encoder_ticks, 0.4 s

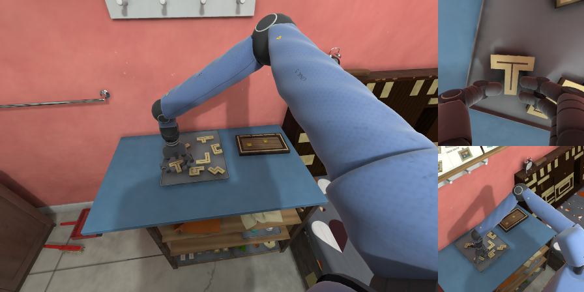R joints 103 8 -127 93 -54 11 -107, 762 54 21, 0 1 -100, 21 -98 -1, 30, tips 0 -27 159, 15 25 160, -15 25 160. Torso joints 691. Base. Camera 139 -21 732, 71 -16 -68, -22 -98 0
3220,2134,598,3104,1439,2175,828,30,0,-27,159,15,25,160,-15,25,160,691,0,0,2048

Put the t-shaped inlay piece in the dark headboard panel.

3219,2134,598,3104,1440,2173,827,27,0,-24,159,15,23,160,-15,23,160,691,0,0,2048
